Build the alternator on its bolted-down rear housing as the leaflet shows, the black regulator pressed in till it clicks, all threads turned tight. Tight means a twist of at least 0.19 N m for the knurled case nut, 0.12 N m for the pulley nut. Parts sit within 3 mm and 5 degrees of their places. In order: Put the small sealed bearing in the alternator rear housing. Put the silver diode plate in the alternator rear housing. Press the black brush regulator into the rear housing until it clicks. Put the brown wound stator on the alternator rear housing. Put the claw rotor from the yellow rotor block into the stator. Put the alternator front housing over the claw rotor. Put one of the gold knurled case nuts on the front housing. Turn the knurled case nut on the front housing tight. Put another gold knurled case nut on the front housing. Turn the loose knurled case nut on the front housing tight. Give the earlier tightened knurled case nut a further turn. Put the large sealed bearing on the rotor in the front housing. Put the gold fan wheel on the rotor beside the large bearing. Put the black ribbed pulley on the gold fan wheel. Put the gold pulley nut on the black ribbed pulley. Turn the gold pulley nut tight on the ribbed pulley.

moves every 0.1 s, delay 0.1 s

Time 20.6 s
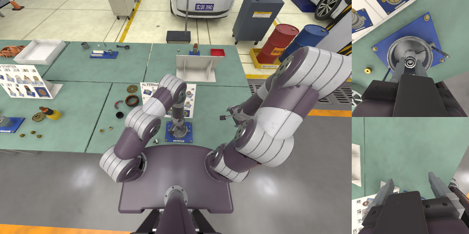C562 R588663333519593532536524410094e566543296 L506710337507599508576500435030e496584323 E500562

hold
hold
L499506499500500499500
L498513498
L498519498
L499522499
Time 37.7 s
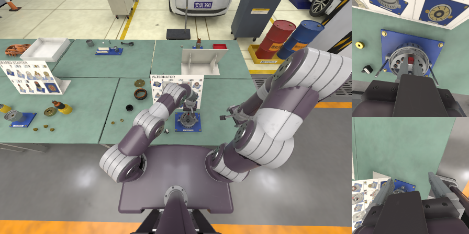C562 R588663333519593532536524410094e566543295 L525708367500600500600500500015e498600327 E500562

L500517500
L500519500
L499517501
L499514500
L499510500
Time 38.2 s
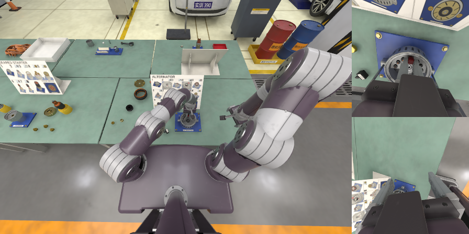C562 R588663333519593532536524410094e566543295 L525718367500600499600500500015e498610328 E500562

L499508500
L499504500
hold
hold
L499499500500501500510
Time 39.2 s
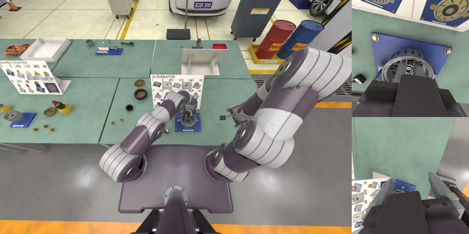C562 R588663333519593532536524410094e566543295 L525721368500600500600500499022e498613328 E500562

hold
hold
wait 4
R492500501500496499500 L499491499
R482503504499490498500 L498483499
R468506508498479497500 L498478499
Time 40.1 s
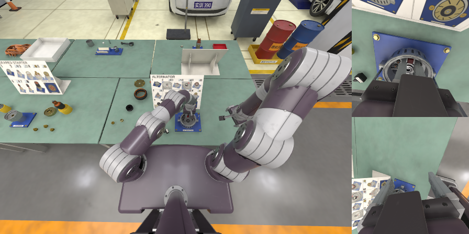C562 R584663334518593533543523413094e564543296 L525717368500600500600500499022e498609328 E500562

R455510509498469495460 L496477500500499500500
R445514507497461493460 L488479503502497498500
R441519504497455491472 L476483507506494496500
R442523501498452490500 L463482510514492492500
R444526499498451490500 L454478511521490488500
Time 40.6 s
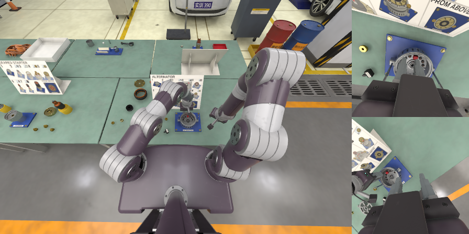C562 R557673337506593536593508464048e552550307 L515707371506599511600493507022e492592329 E500562

R448528497499452490500 L448477505523489488500
R452528497501452489500 L446478499520488491500
R453529498502452489500 L444481492512488495500
R452530500502452489500 L444484484503488499500
R451531501503451489500 L444487479499488501500
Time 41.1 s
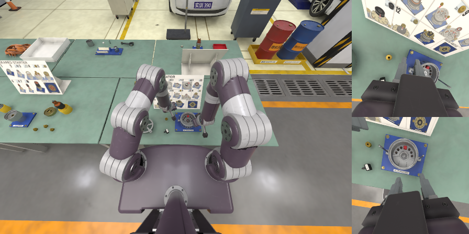C562 R532689337494593535585486551048e535566319 L487696369514590541594475523022e474576329 E500562

R449530502504450489500 L443490477498487501500
R447528501504451489500 L443491477497485501500
R446526500502453489500 L443491478497484501500
R447525499494456487500 L442490481498483501500
R448522497487459485500 L441490483498482501500
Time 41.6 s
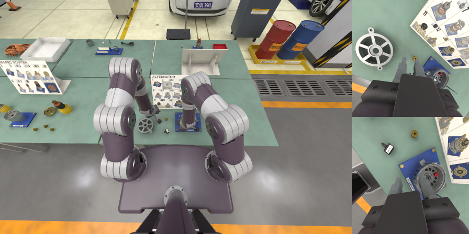C562 R504705338487596525509476597048e513581320 L455690357502592540584476549022e454568327 E500562

R451518496485463485500 L445489485499482501500
R454515496485468487500 L450489487499483501500
R465511496490477491500 L463491490499488501500
R476508496496486496500 L477494493499492501500
R489509498499494500500 L490496496
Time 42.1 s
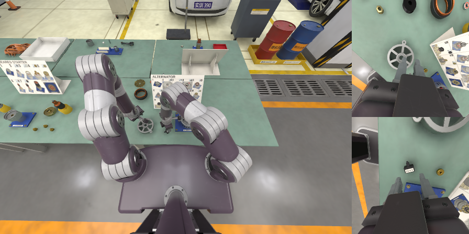C562 R484714336501600500457500590048e499590317 L433685350492592538568477569022e440562322 E500562

R497511499500498501500
R501508500
hold
hold
hold
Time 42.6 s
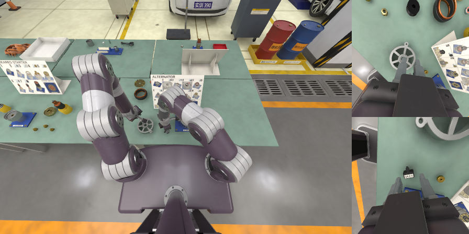C562 R482717336500600500455500590048e498594318 L432685350491592537568478570022e439562321 E500562

hold
R501499499 L501499499
hold
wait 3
L503499499
hold
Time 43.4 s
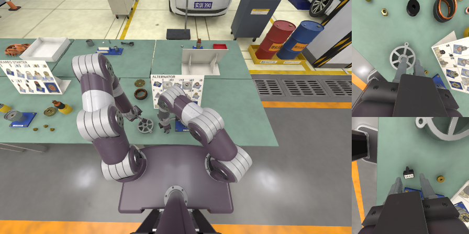C562 R482717336500600500456500590048e498594318 L432685350491592537568478570022e439562322 E500562

hold
hold
R500504497
R500510495
R500516495500501501500
R500519496
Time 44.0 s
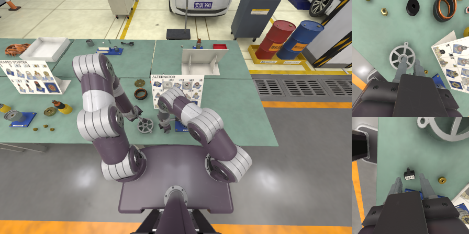C562 R482720335500600500456500590048e497598318 L432685350491592537568478570022e439562322 E500562

R500516497
R500510499
R501504499
hold
hold
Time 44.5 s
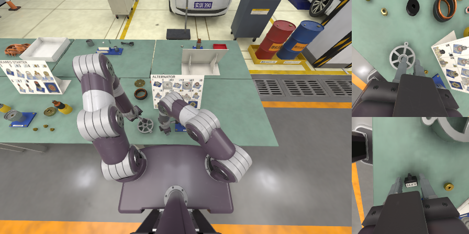C562 R482727334500600500456500590048e497603318 L432685350491592537568478570022e439562322 E500562

R501499499500500500460
R501499499500500500460
R501499499500500500460
R501499499500500500490
R501499499500500500490
R500499500500500500490
hold
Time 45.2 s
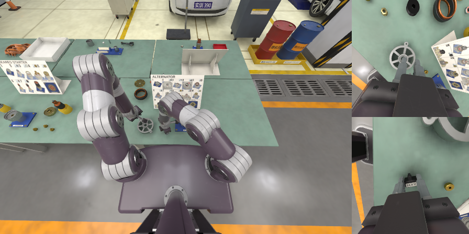C562 R482727334500600500456500590033e497603318 L432685350491592537568478570022e439562322 E500562

R501499499
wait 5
Re503502497 Le500500501
R501497499
R501491499
R504486501501504501500
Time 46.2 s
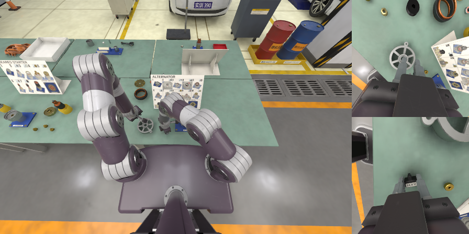C562 R482726334500600500456500590033e498601317 L432685350491592537568478570022e439562322 E500562

R512484505502512501500
R520482508504523504500e518481503
R527478509506534508500
R530476509507540510500e524474504 Le500500499
R529476507506541510500e522476504 Le500500498
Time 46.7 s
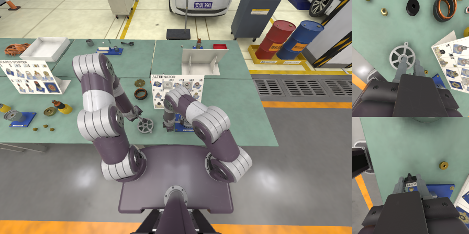C562 R491716338493599509497491599033e507589318 L432685350491592537568478570022e439562322 E500562

R529478505503542510500 Le501501503
R531481506499545508500
R534485509494548505500
R536490512490549502500
R536495512488547500500e525497510 Le500500501
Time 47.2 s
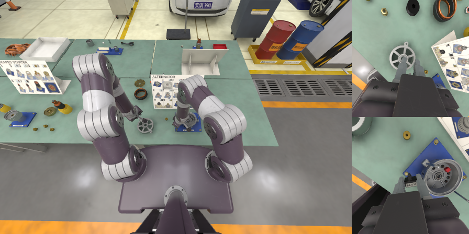C562 R505706342491598517568494573033e517581320 L432685351491592537568478570022e439562322 E500562

R537498513488544499500e526501512
R536500512489539498500e524504515
R529502510492529498500e519507512 Le500500500
R519505507496518499500
R510509503499508499500
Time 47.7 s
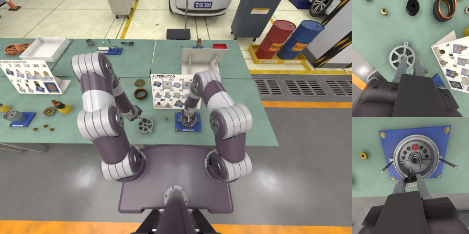C562 R524705349499600500600501504033e530582327 L432684350491592537568478570022e439562322 E500562

R503510500
R500506499501500500500
hold
hold
hold
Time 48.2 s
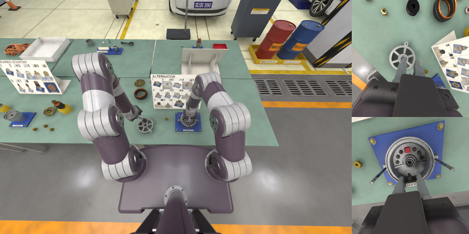C562 R525709349500600500600500499033e531585328 L432684350491592537568478570022e439562322 E500562

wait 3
R503504500499500500500
R504509500
R503515500499500500500
R503519499
R502517499
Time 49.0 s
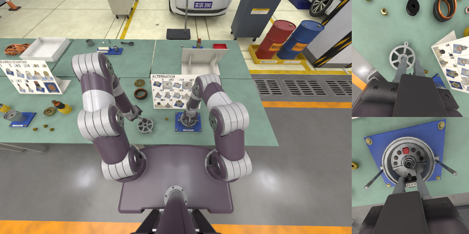C562 R526713349500600498600500499033e531589330 L432684350491592537568478570022e439562322 E500562

R501512499
R500509499
R500507499
R500504499
R499503499
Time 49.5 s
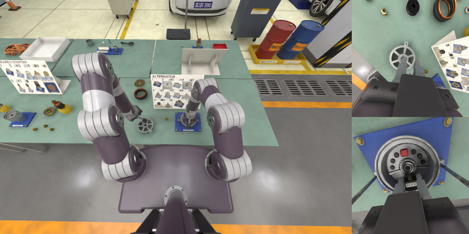C562 R527720350501600499600499499033e531595331 L432684350491592537568478570022e439562322 E500562

R498503499
R498504499
R497504499
R496505499
hold
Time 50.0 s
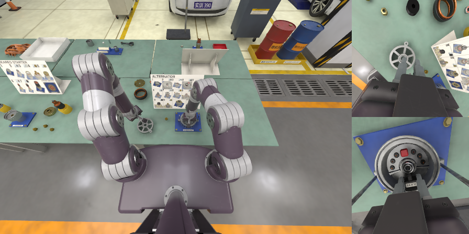C562 R526720350501600499600499499033e530596332 L432684351491592537568478570022e439562322 E500562

hold
hold
R498502498
R498505498
R499507498
